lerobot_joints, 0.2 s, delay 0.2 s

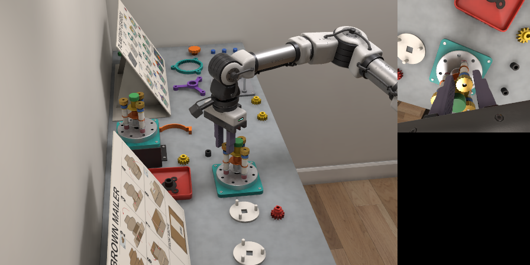R joints 75 101 -87 98 -79 92 -12, 708 -226 924, 0 0 -100, 57 -82 0, 29. Torso joints 581. Base. Camera 900 930 1740, -9 -83 -55, -99 12 -3
{"j1.pos": 75.4, "j2.pos": 100.6, "j3.pos": -86.6, "j4.pos": 97.8, "j5.pos": -79.2, "j6.pos": 91.7, "j7.pos": -11.8, "grip.pos": 27, "t1.pos": 580.9, "forward.pos": 0.0, "left.pos": 0.0, "turn_left.pos": 0.0}

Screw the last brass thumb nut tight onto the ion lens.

{"j1.pos": 75.5, "j2.pos": 101.0, "j3.pos": -87.0, "j4.pos": 97.8, "j5.pos": -78.8, "j6.pos": 91.4, "j7.pos": -7.3, "grip.pos": 11, "t1.pos": 581.0, "forward.pos": 0.0, "left.pos": 0.0, "turn_left.pos": 0.0}
